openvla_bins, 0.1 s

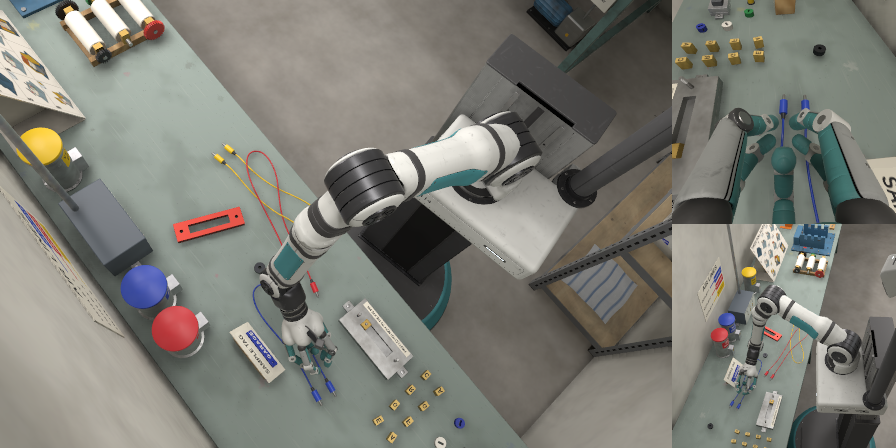R -43 326 1238, 31 84 46, -87 5 50, 27, tips 0 -24 147, 23 -8 147, 11 15 146, 12 -17 93, -18 -6 147. Base. Camera 1323, 16 -33 -93

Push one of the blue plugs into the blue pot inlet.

130 132 129 128 128 128 42 128 128 128 128 128 128 128 128 128 128 128 128 128 128 128 128 128 128
